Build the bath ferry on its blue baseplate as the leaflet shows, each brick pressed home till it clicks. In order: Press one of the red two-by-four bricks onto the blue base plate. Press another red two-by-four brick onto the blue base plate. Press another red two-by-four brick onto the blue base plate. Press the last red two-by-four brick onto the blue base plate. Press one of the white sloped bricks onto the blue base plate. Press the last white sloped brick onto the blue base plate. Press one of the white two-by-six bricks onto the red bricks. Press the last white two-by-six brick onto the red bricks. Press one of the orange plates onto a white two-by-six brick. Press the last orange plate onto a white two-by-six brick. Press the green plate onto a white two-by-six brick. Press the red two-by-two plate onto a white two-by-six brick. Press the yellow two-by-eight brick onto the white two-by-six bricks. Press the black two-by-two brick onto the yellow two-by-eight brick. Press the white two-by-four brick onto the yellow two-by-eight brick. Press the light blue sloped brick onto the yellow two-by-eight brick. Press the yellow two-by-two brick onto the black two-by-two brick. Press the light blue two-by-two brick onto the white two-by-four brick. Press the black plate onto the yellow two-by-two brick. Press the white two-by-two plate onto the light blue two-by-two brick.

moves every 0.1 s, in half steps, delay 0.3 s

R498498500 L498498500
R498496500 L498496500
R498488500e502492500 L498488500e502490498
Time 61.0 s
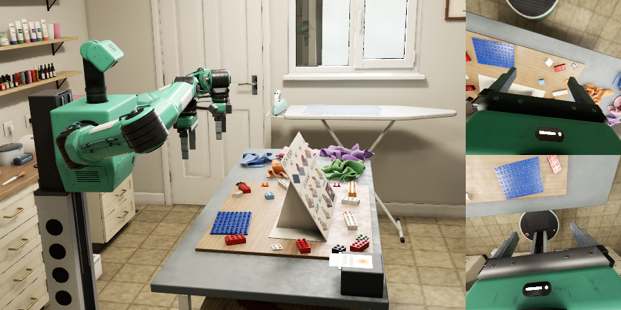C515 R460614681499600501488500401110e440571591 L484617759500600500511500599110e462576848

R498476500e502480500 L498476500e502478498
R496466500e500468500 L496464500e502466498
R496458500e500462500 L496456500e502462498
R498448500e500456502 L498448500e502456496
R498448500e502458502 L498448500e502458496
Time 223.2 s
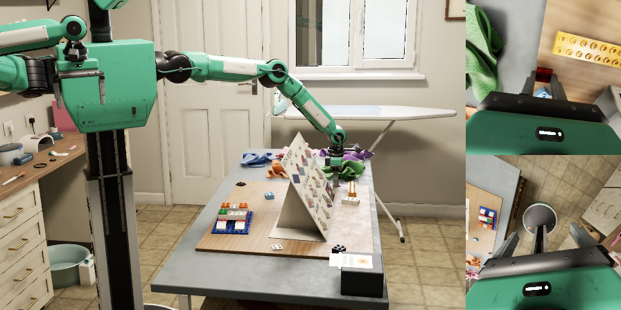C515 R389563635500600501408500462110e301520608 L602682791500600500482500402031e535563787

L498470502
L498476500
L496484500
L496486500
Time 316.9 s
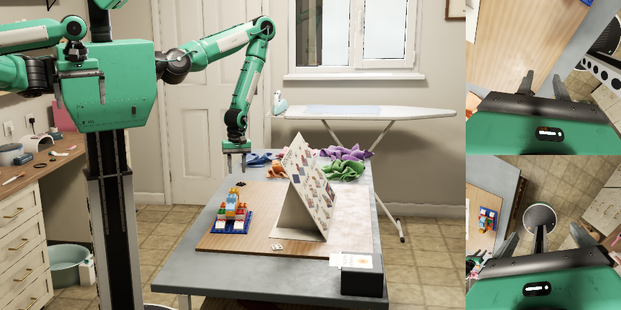C515 R389563635500600501408500462110e301520608 L499657768500600500400500496041e524520801

L505542604500554500500e501534514
L502548570500540500500e511546507
L501546536500526498500e520550494
L499532512e521540486
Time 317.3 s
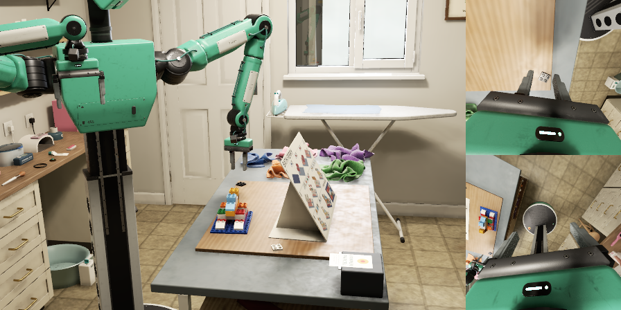C515 R389563635500600501408500462110e301520608 L501663793500600500410500543041e522519804

L498514504500504500500
L498504502
L496500500
hold
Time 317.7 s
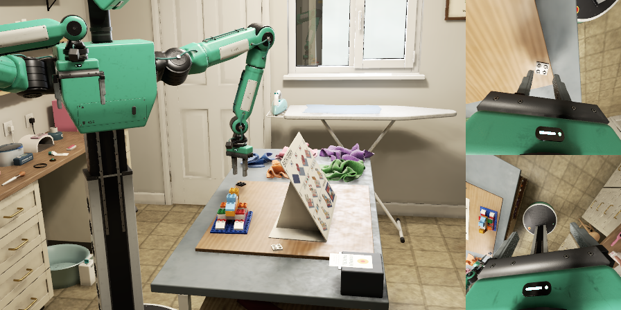C515 R389563635500600501408500462110e301520608 L501673803500600500421500561041e525528804

L498498500
hold
hold
L500508500
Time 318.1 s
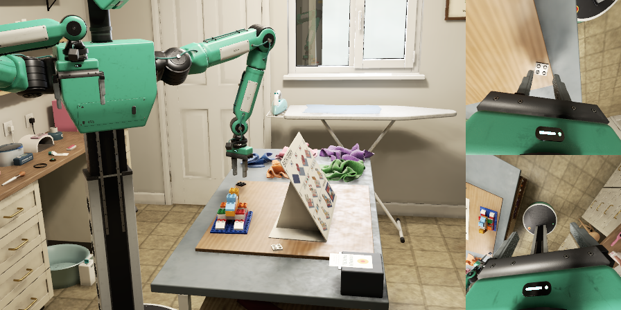C515 R389563635500600501408500462110e300520608 L501673803500600500421500561041e525529804

L502520498e517524482
L504534498e526542472
L502540500e527548469
L500536500e524544472
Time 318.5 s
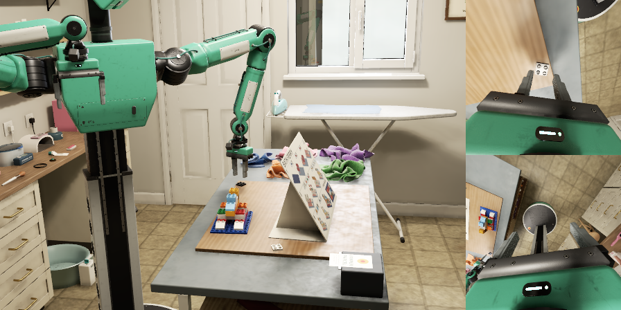C515 R389563635500600501408500462110e301520608 L501674803500600500421500561041e525530804

L498526500
L494512503
hold
hold
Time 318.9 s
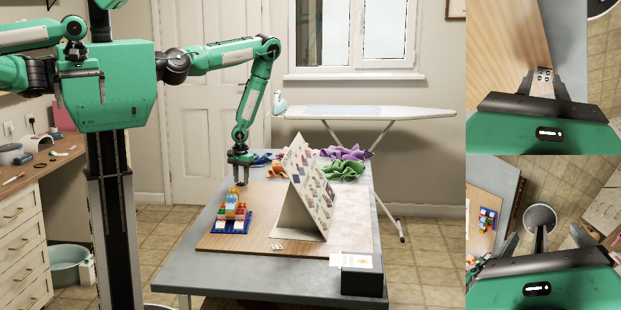C515 R389563635500600501408500462110e301520608 L503682803500600500421500561041e531539798

hold
L498502500500500500479
hold
hold
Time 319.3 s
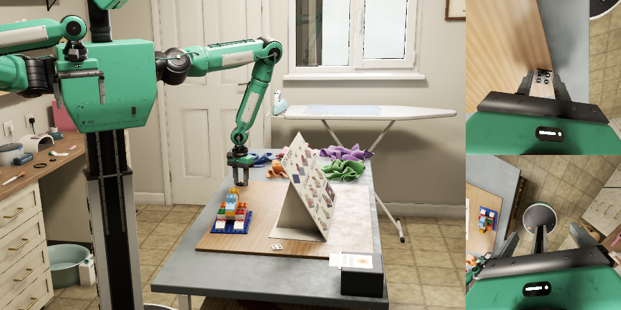C515 R389563635500600501408500462110e300520608 L502683803500600500421500561042e531541797

hold
L498498500
L498486500
L498468500500498500500e494464505
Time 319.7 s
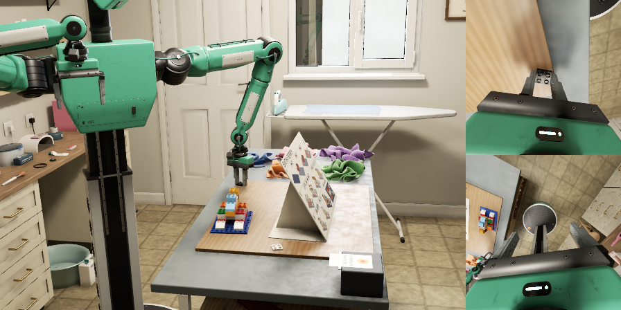C515 R389563635500600501408500462110e301520608 L502683803500600500421500561031e531541797

L495442492500488500500e490438503
L494424478500476500500e484422501
L493424444500458500500
L490436413500442500500
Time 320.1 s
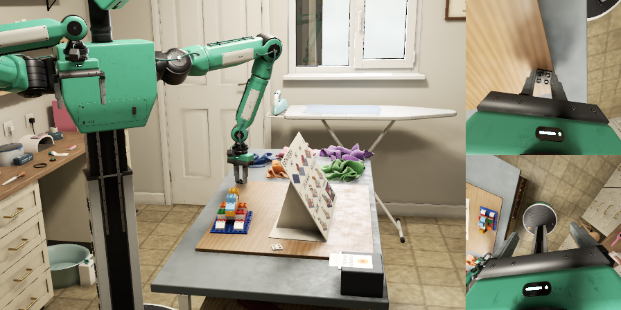C515 R389563635500600501408500462110e301520608 L502679802500600500420500560031e531538797

L491450398500432500500
L491460398500430500500
L491468400498430500500
L492470404498430500500e499494494
